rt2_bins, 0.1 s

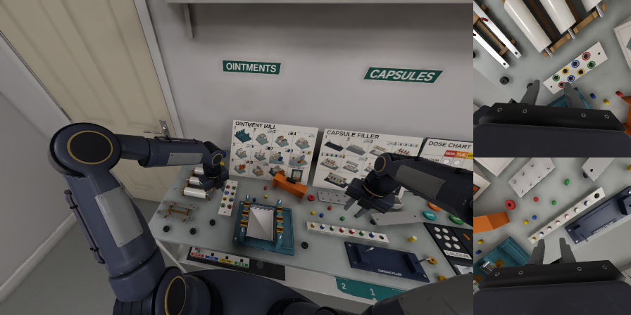R 411 -340 174, 0 0 -100, -50 -87 0, 30. L 436 175 112, -1 -1 -100, 73 -69 0, 50. Base. Camera 54 15 707, 71 13 -69, 18 -98 0

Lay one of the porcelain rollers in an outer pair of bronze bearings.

0 128 128 128 128 128 128 186 142 146 126 128 126 156 140 128 128 128
